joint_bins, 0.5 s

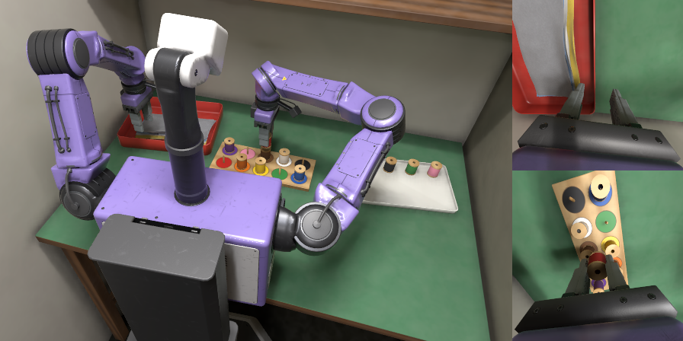R joints 117 29 71 99 82 99 131, 481 -77 922, 0 -1 -100, -99 13 0, 31. L joints 162 8 -6 109 10 -62 96, 468 314 927, 0 0 -100, -99 12 0, 48. Torso joints 635. Base. Camera -422 -210 1699, 69 12 -71, 19 -98 2

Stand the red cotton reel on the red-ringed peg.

116 79 139 103 130 122 149 60 128 128 128 128 128 128 128 130 128 128 128 128
